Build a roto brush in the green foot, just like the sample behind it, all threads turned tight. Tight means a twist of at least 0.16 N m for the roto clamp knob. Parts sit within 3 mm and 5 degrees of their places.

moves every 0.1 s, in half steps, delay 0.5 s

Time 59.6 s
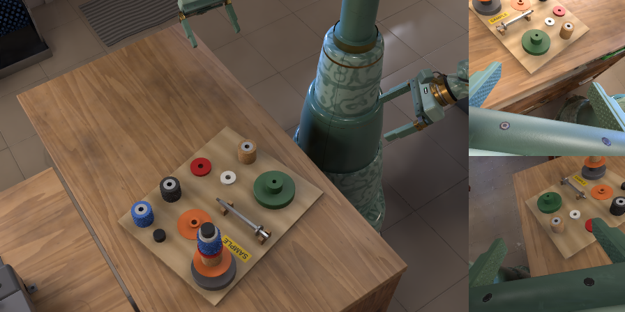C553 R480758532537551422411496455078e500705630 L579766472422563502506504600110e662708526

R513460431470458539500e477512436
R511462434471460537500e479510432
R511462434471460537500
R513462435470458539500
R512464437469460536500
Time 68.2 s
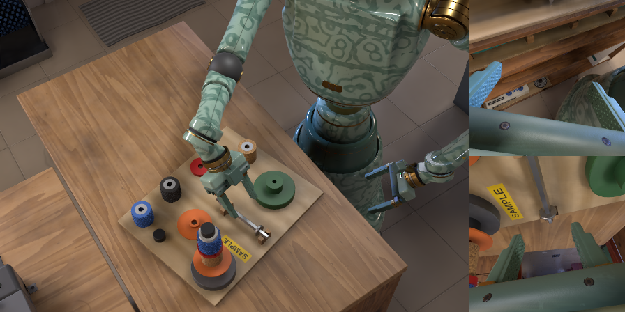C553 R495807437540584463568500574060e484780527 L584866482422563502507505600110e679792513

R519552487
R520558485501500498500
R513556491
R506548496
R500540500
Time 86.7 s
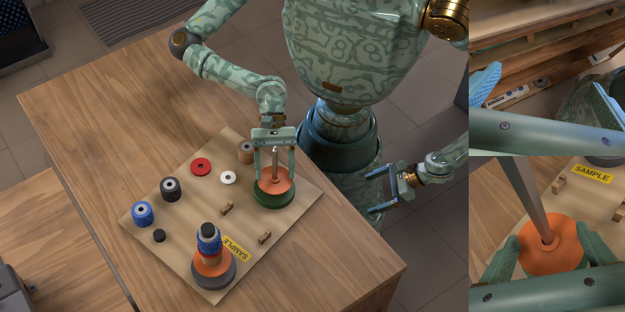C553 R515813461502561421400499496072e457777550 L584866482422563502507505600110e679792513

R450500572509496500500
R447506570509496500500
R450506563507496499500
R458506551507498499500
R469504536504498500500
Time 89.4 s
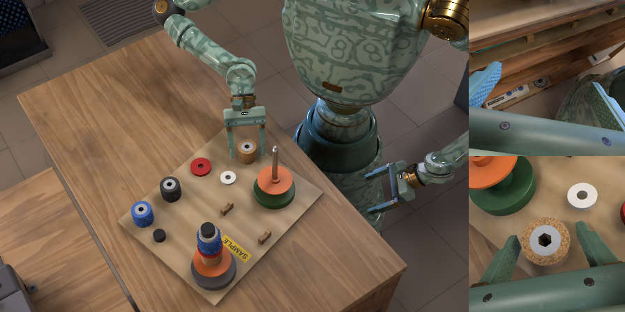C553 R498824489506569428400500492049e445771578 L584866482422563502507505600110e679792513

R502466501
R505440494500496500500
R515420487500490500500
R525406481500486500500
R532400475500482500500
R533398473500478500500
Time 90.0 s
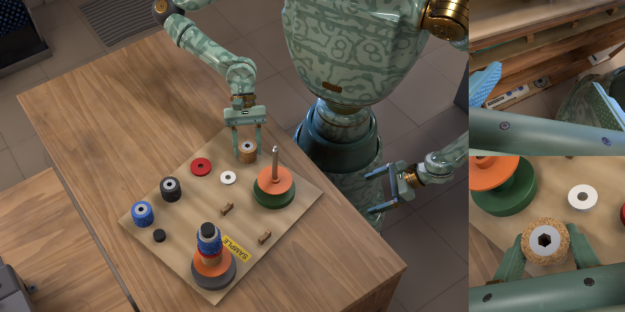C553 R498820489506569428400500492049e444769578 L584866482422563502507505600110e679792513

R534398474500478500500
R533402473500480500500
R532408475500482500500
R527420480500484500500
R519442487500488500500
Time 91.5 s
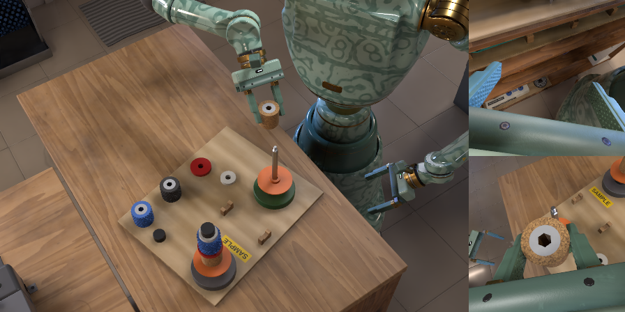C553 R513772477528569433408500462049e443742559 L584866482422563502507505600110e679792513

R508506460
R504510478499502502500
R502516492
R500520500500500500500
R499520502
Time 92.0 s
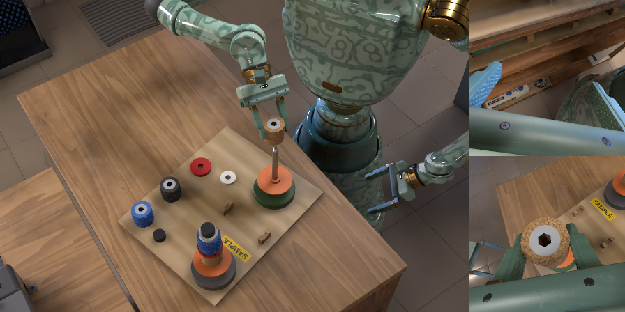C553 R516773463528569433407500462049e448743548 L584866482422563502507505600110e679792513

R501520503
R502522501
R502534501
R499550502
R499562502
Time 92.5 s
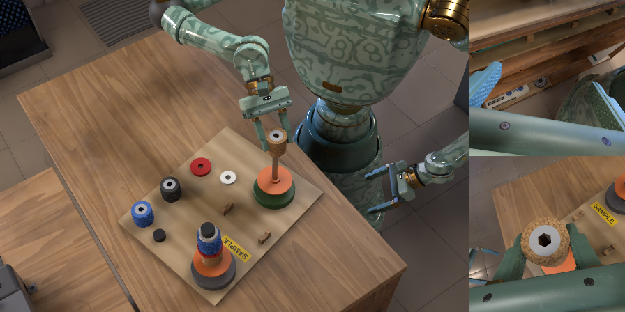C553 R516777460527569433407500463049e449746546 L584866482422563502507505600110e679792513

R499568502
R502572501
R502570501
R499556502
R499540502
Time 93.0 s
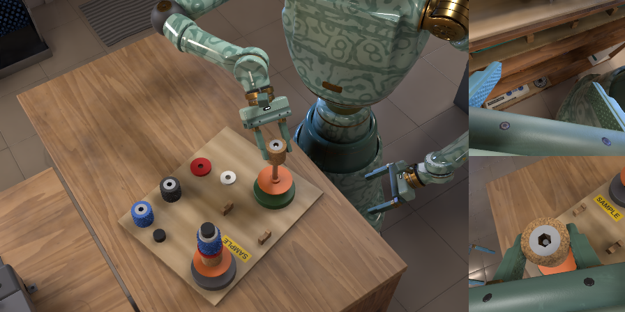C553 R516789460527569433407500463049e450753547 L584866482422563502507505600110e679792513

R499528502
R502520501
hold
hold
hold
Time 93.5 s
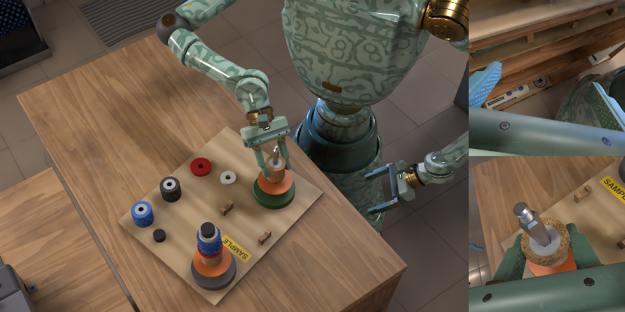C553 R516805460527569433407500463049e452763548 L584866482422563502507505600110e679792513

R500500500500500500500
hold
hold
hold
hold
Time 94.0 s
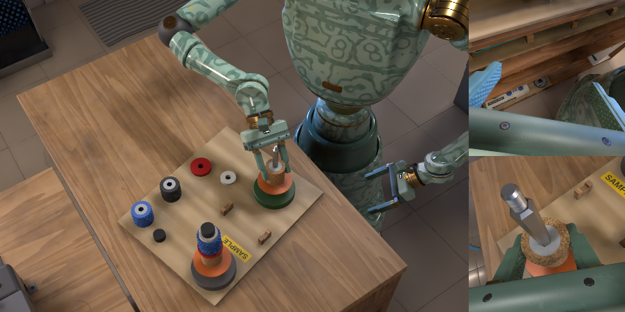C553 R516807460527569432407499463049e452765549 L584866482422563502507505600110e679792513

hold
hold
hold
R500500500500500500531
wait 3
R499498506
R493496523
R482494542
R464494561500508500500
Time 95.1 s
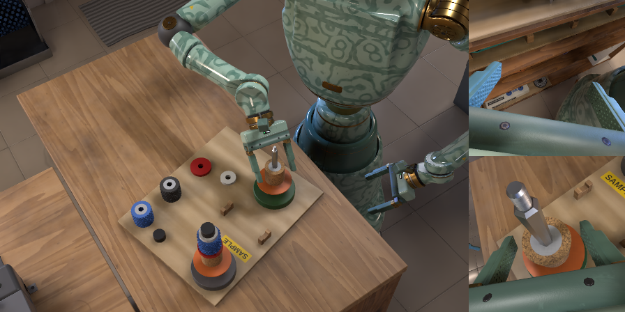C553 R516807460527569432407499463080e452765549 L584866482422563502507505600110e679792513

R449498571500516500500
R436506569498524499500
R424514561498532499500
R417518549498536499500
R413520538498538499500
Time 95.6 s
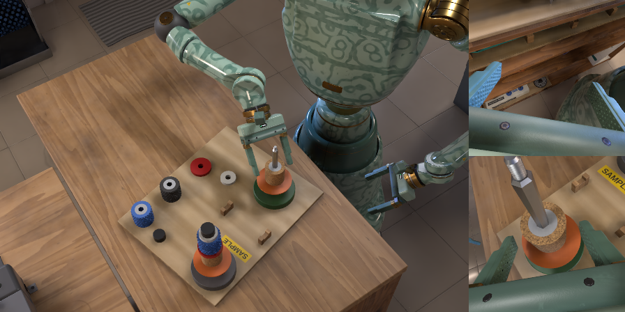C553 R512806468525569432406499465080e448764557 L584866482422563502507505600110e679792513

R410520526500538500500
R405520513500536500500
R407518500497534501500
R414516494497532501500
R434512495499524502500
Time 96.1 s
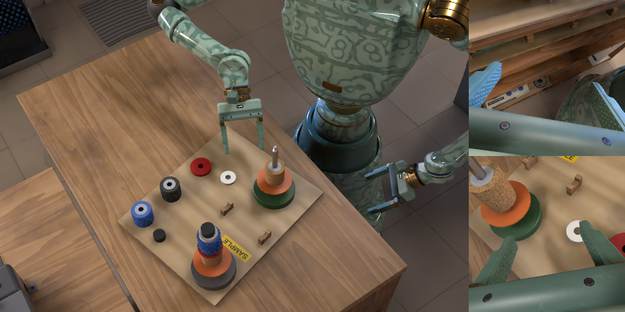C553 R492810483505567426400500493080e442764578 L584866482422563502507505600110e679792513

R455508496500516500500
R477504498500508500500
hold
hold
R502498501
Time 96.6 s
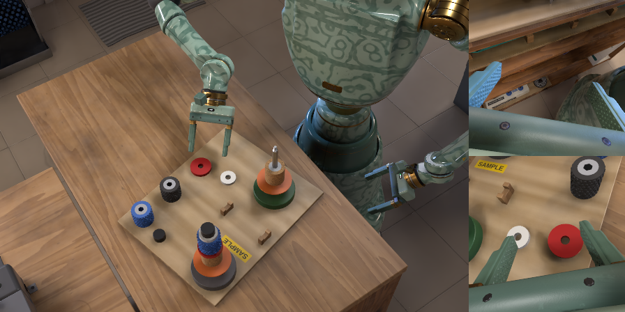C553 R468815483483567427403500523080e442764584 L584866482422563502507505600110e679792513

hold
hold
R502498501
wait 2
R500500500
R501514498
R500528496
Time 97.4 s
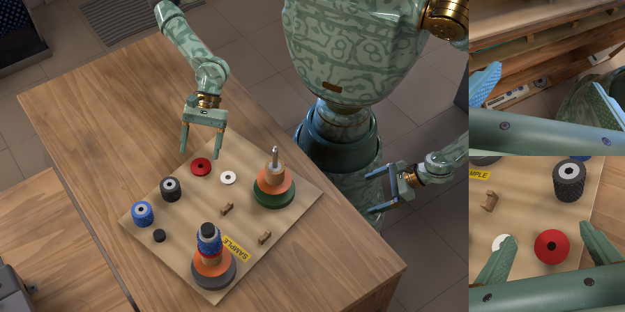C553 R466815483480567428404500526080e442764585 L584866482422563502507505600110e679792513

R500540496
R500546496
R501542498
R500532500
R500516500
R502504501
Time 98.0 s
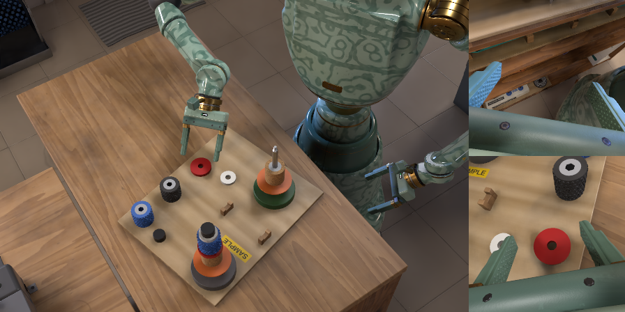C553 R466819482480567428404500526080e443767583 L584866482422563502507505600110e679792513

hold
hold
R500498500500500500460
R500498500500500500460
R500498500500500500460
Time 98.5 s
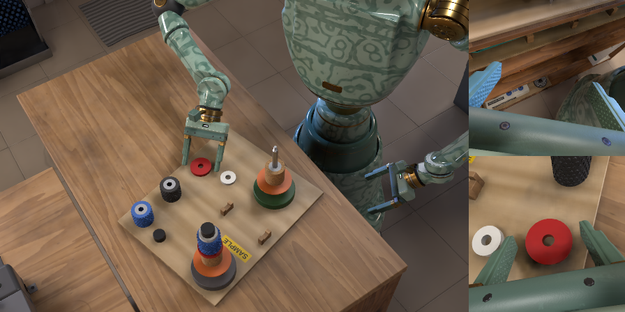C553 R466827482480567428404500526080e444770583 L584866482422563502507505600110e679792513

R500500500500500500460
R500500500500500500490
R500500500500500500490
R500500500500500500490
hold
R500496500
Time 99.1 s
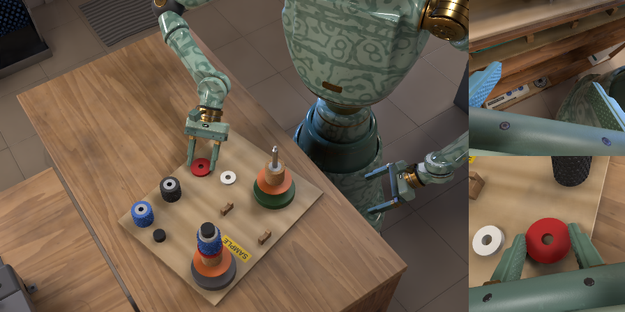C553 R466827482480567428404500526053e444770583 L584866482422563502507505600110e679792513

R500478500
R505454498
R522434486500496500500
R537422473500492500500
R549416466500488500500
R557416463500488500500
R561416460500488500500
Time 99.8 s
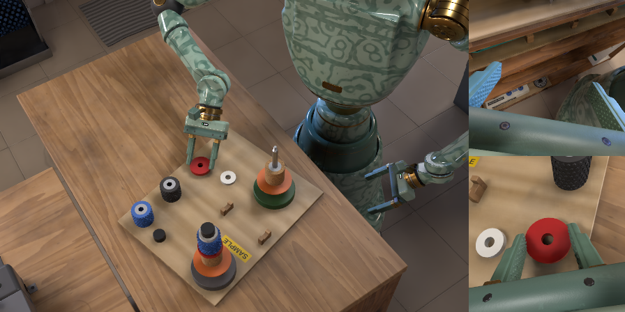C553 R466823482480567428404500526053e444768583 L584866482422563502507505600110e679792513

R562416459500486500500
R559416460500486500500
R559418460500486500500
R562422459498486499500
R567426457498486499500
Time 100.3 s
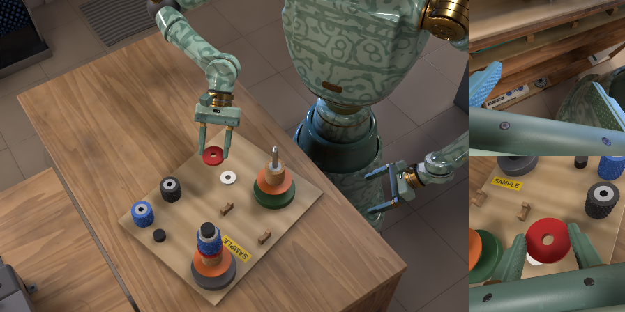C553 R479801473487567427401500517053e443763571 L584866482422563502507505600110e679792513

R571446454500488500500
R571466454500488500500
R560482462498490499500
R543494474498492499500
R522500486
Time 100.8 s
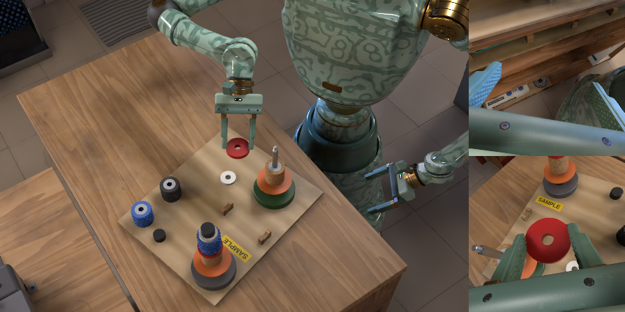C553 R496779462497566425400500504053e447754552 L584866482422563502507505600110e679792513

hold
hold
hold
hold
hold
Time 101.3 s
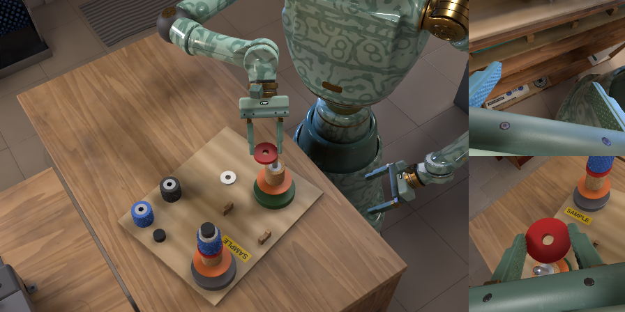C553 R510775453503566425400500496053e454752540 L584866482422563502507505600110e679792513

R512500521
R523502540
R525504541
R522508533
R513514519
R506518507
R501522503
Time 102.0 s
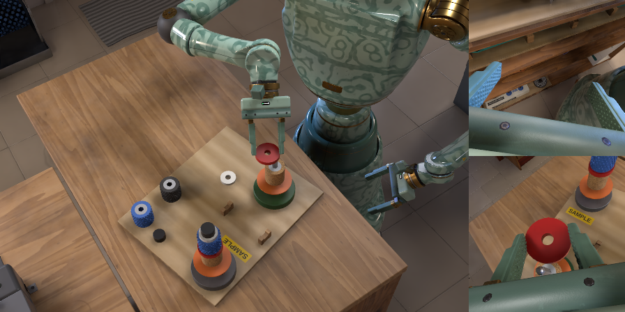C553 R512775456503566425400500496053e454752540 L584866482422563502507505600110e679792513

R499522502
R500524500
R500528500
R500544500
R499558502
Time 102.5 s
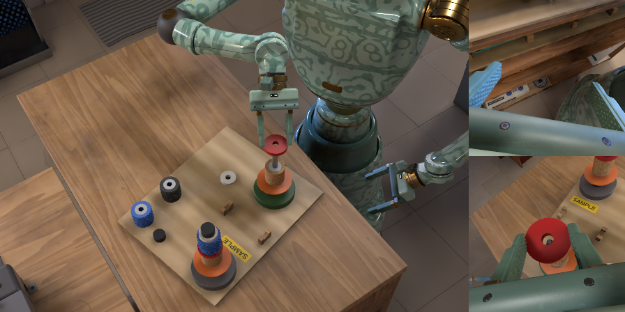C553 R515779462503566425400500496053e454755541 L584866482422563502507505600110e679792513

R499556502
R501546503
R502532501
R500522500
hold
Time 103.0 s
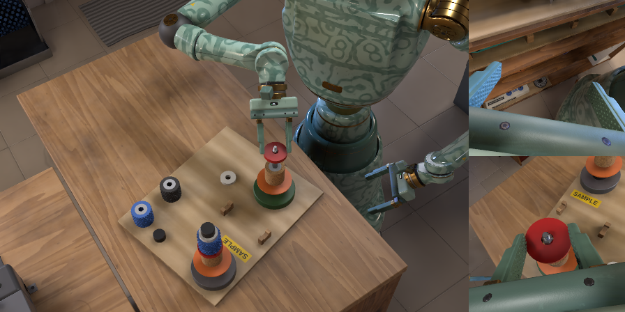C553 R515788461503566425400500496053e454761543 L584866482422563502507505600110e679792513

R499502502
hold
R500502500502500501500
hold
hold
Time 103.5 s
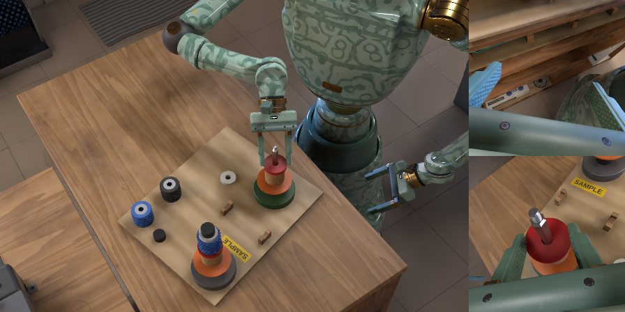C553 R515798461503566425400500496053e455766545 L584866482422563502507505600110e679792513

R500500500500500500500
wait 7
R500500500500500500520
hold
hold
hold
hold
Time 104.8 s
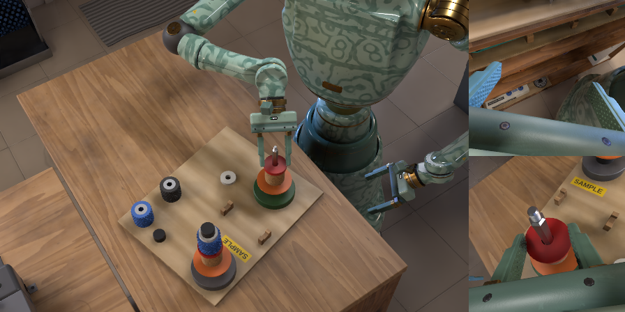C553 R515798461503566425400500496053e455766545 L584866482422563502507505600110e679792513

R500494513
R497486534
R474480545502502501500
R444478542502504501500
R417482531502506501500
R399490516503506499500
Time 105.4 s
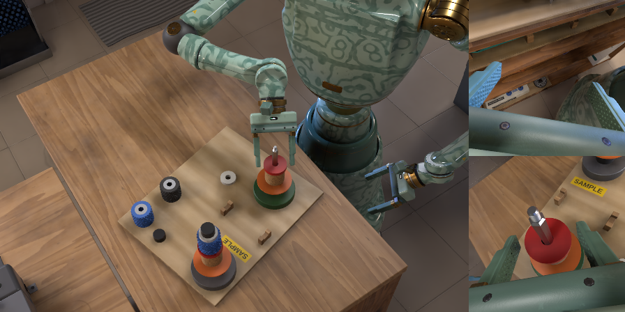C553 R515798462503566425400500496073e455766545 L584866482422563502507505600110e679792513

R394500500503506499500
R394510485502508501500
R398518472502508501500
R403522463502508501500
R407526458502508501500
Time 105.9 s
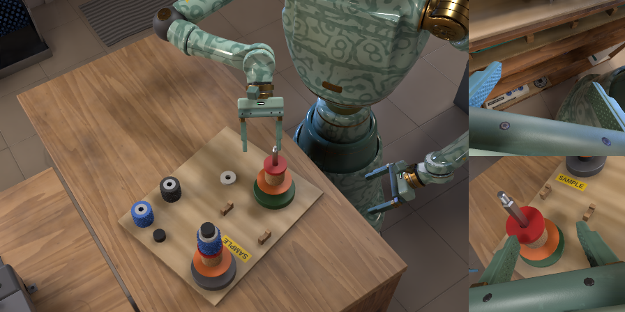C553 R502794471500567426400500499073e445760560 L584866482422563502507505600110e679792513

R410528457502508501500
R410530457500508500500
R408530456501508498500
R409530454503508499500
R409528454502508501500
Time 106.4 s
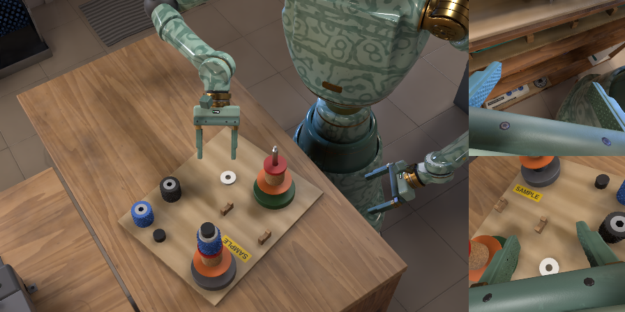C553 R474798464496569427400500506073e442758567 L584866482422563502507505600110e679792513

R414528457502506501500
R420526459502506501500
R432520466502506501500
R450514474
R472508484499502502500
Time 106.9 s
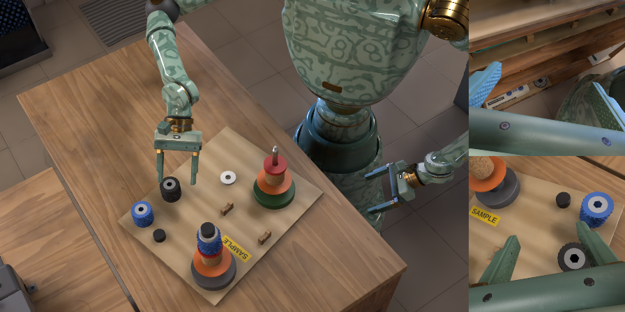C553 R449806452491570429401501513073e445759560 L584866482422563502507505600110e679792513

R489504495499502502500
hold
hold
R503502499
R503516495
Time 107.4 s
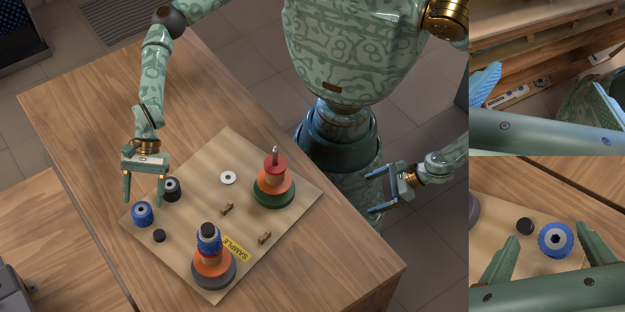C553 R430811442488571430402500517073e449760551 L584866482422563502507505600110e679792513

R502530492
R501538494
R499540497
R500536500
R502528501
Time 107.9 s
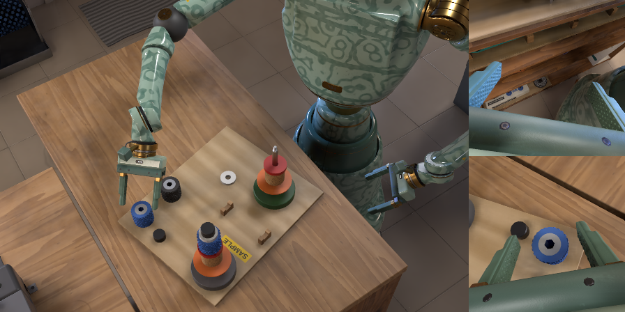C553 R430812442487570430402500518073e450761550 L584866482422563502507505600110e679792513

R502516501
hold
hold
R499498502500500500460
R499498502500500500460
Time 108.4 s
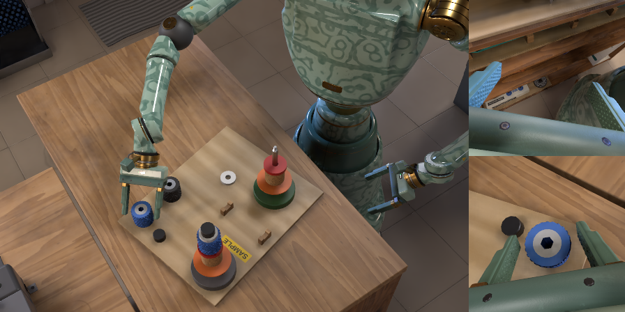C553 R430822441487570430402500518073e453766547 L584866482422563502507505600110e679792513

R500498500500500500460
R500500500500500500490
R500498500500500500490
R500498500500500500490
R500496500
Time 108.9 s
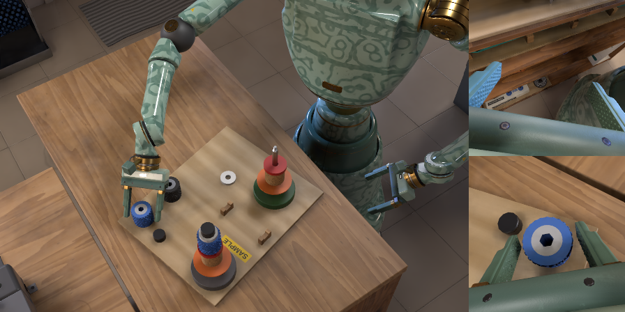C553 R430824441487570430402500518049e454766547 L584866482422563502507505600110e679792513

R502480501
R507460503
R525444512
R547440522
R566442529
R576446532
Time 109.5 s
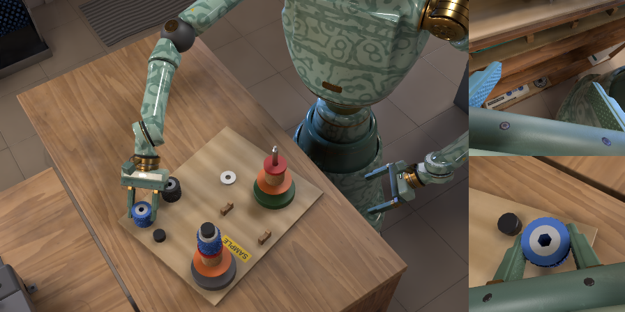C553 R430823441487571430402500518049e453765547 L584866482422563502507505600110e679792513

R579446533
R579446533
R581446534
R581448534
R579448533500502500500
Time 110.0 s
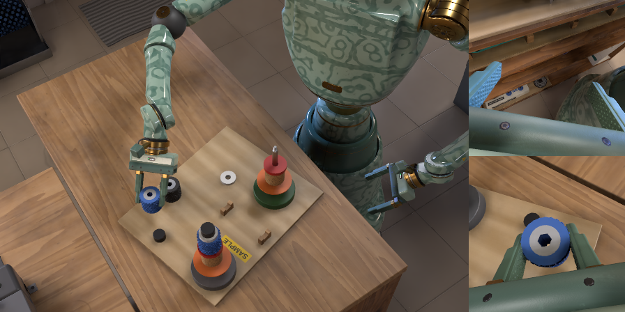C553 R441809446487570430402499518049e446759556 L584866482422563502507505600110e679792513

R580446532
R582446532
R583446535e501470485
R581448534e504468478
R580448532501500498500e507470470
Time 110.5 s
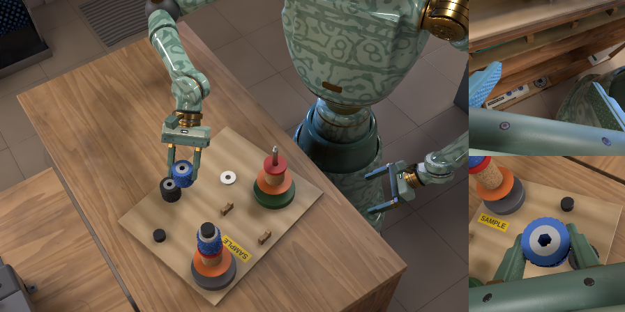C553 R462795455487570430402499518049e444755561 L584866482422563502507505600110e679792513

R577452530e509468467
R569456528
R553466523
R539474516
R521488508
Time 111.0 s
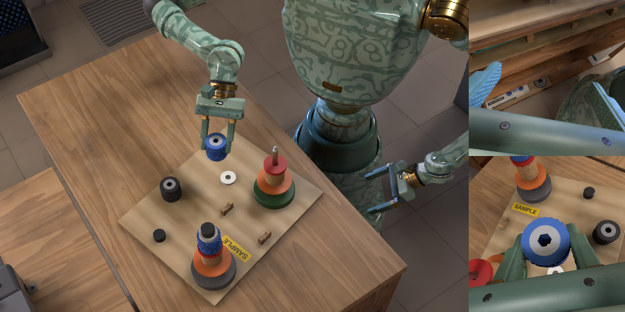C553 R483781465486570430402499519049e444748556 L584866482422563502507505600110e678792513

hold
R500498500
hold
R503498499
R519500489
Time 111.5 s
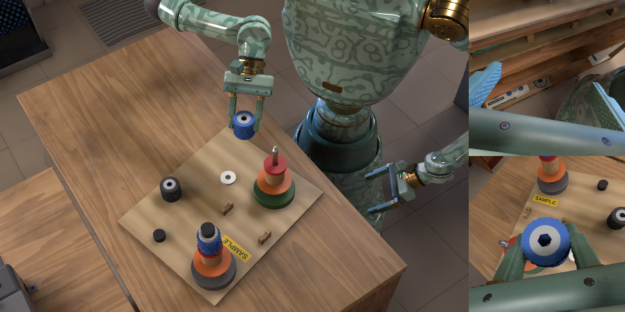C553 R498771471486571430402500519049e447741550 L584866482422563502507505600110e679792513

R538500476
R553500468
R557500463499500502500
R556502467
R547504471
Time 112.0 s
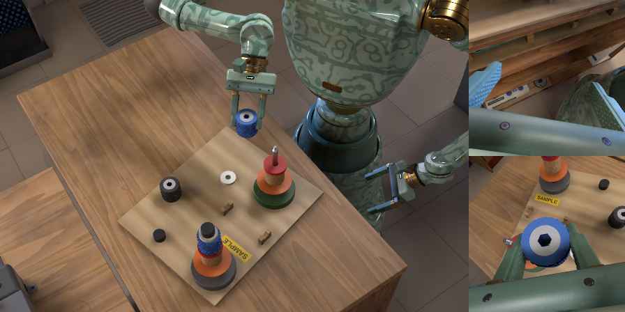C553 R498771470487571431402500519049e448741548 L584866482422563502507505600110e679792513

R528510482
R511516496
R501520503
R499520502
R500522500
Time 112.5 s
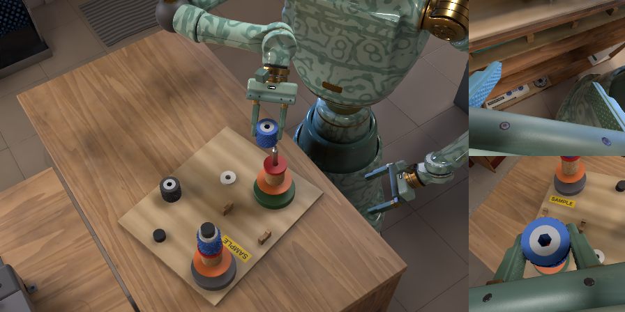C553 R512772461486571431402499519049e458739533 L584866482422563502507505600110e679792513

R500526500
R499536502
R499546502
R502548501
R502544501
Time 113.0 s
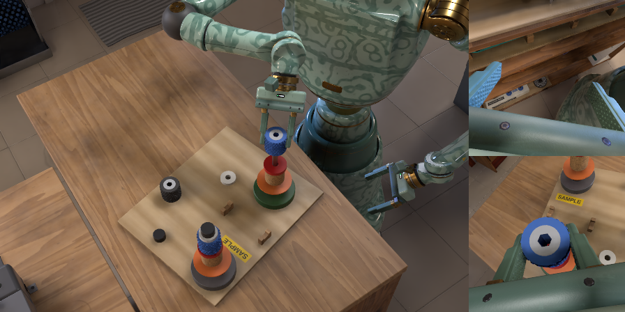C553 R515777460486571431402499519049e459743532 L584866482422563502507505600110e679792513

R501532503
R499520502
R499510502
hold
hold
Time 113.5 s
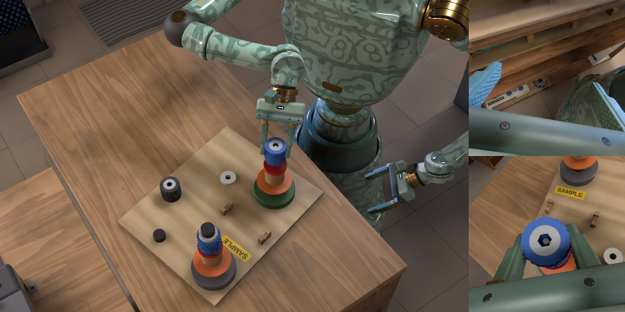C553 R515788460486571431402499519049e459751533 L584866482422563502507505600110e679792513

R500502500500500500515
hold
hold
hold
R503494512
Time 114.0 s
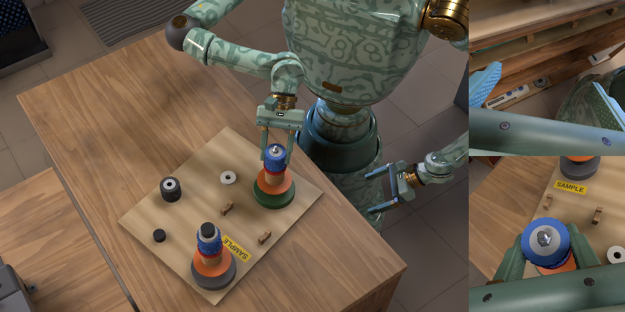C553 R515792460486570430402499519049e459752533 L584866482422563502507505600110e679792513

R506490534
R504492557
R493502579498498499500
R471520579498496499500
R447542561497494501500
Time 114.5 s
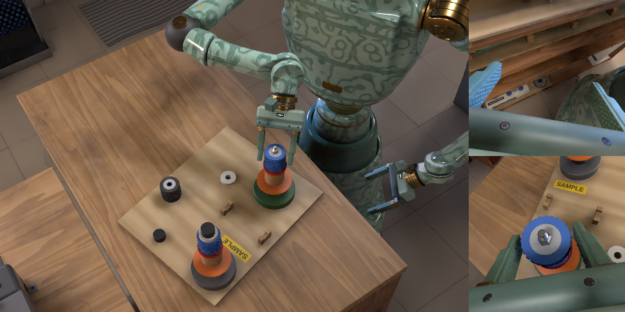C553 R515792460486570430402499519064e459753534 L584866482422563502507505600110e679792513

R429558533497492501500
R420564502497492501500
R417562483497494501500
R420560477497494501500
R434550480497494501500
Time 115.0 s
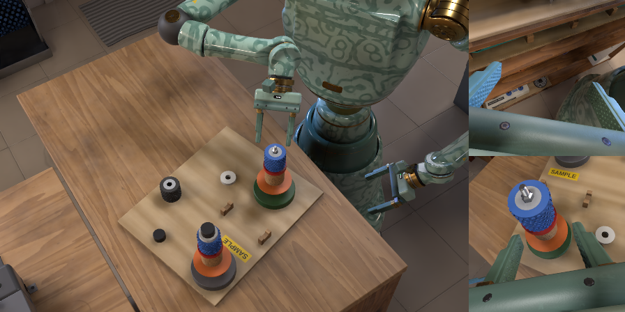C553 R511794477488569429401500517064e450755547 L584866482422563502507505600110e679792513

R450536485497494501500
R469522492
R487508496
hold
hold
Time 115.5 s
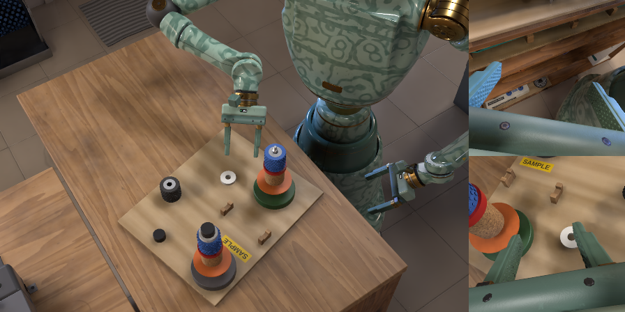C553 R490811475492567427401500511064e443759565 L584866482422563502507505600110e679792513

hold
R501514498
R502530496
R502542496
R500546496
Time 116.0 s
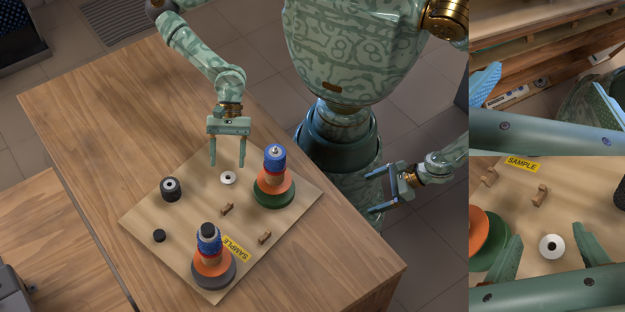C553 R485815474493567426400500508064e443759567 L584866482422563502507505600110e679792513

R501540498
R500530500
R500516500
hold
hold
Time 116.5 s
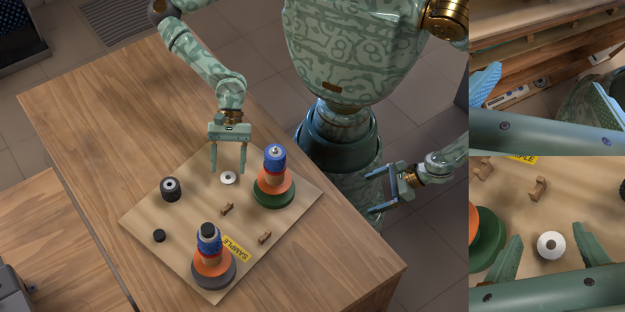C553 R485823472493567426400499509064e444764566 L584866482422563502507505600110e679792513

hold
hold
R499500502
R497500501
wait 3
R500498500498500499460
R500498500498500499460
